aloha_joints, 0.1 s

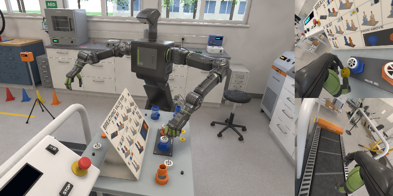R joints 21 68 -14 120 -128 78 -137, 454 -363 181, 1 3 -100, 99 -15 1, 64, tips 15 7 124, 24 86 126, 6 86 125, -10 41 66, -22 39 59. L joints 91 73 -113 90 98 -32 -14, 505 401 88, 0 2 -100, -90 43 1, 16, tips 17 -25 106, 17 -68 108, 6 -44 67, -10 -42 60, -22 -41 54. Torso joints 460. Base. Camera 1289 674 692, -79 -44 -43, -50 87 3
[1.597, 1.275, -1.972, 1.578, 1.713, -0.566, -0.237, 0.16, 0.017, -0.025, 0.106, 0.017, -0.068, 0.108, 0.006, -0.044, 0.067, -0.010, -0.042, 0.060, -0.022, -0.041, 0.054, 0.375, 1.190, -0.244, 2.097, -2.232, 1.368, -2.395, 0.66, 0.015, 0.007, 0.124, 0.024, 0.086, 0.126, 0.006, 0.086, 0.125, -0.010, 0.041, 0.066, -0.022, 0.039, 0.059, 0.460, 0.000, 0.000, 0.000]

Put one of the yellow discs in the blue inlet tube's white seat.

[1.619, 1.196, -1.946, 1.529, 1.849, -0.635, -0.418, 0.14, 0.017, -0.027, 0.105, 0.018, -0.065, 0.107, 0.006, -0.044, 0.067, -0.010, -0.042, 0.060, -0.021, -0.040, 0.054, 0.373, 1.192, -0.242, 2.100, -2.231, 1.368, -2.393, 0.66, 0.015, 0.007, 0.124, 0.024, 0.086, 0.126, 0.006, 0.086, 0.125, -0.010, 0.041, 0.065, -0.021, 0.039, 0.059, 0.460, 0.000, 0.000, 0.000]
